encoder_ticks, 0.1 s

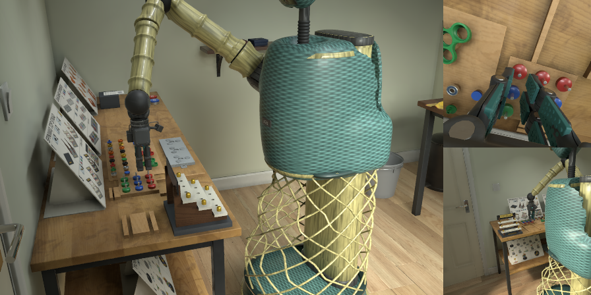R joints 135 25 32 118 -61 -46 70, 638 -131 70, 0 1 -100, 18 98 1, 22. Torso joints 542. Base. Camera 1031 1366 711, -40 -84 -36, -90 44 -3
3579,2334,2410,3396,1353,1529,2847,22,542,0,0,2048

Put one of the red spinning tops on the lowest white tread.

3579,2331,2408,3397,1350,1534,2852,22,542,0,0,2048
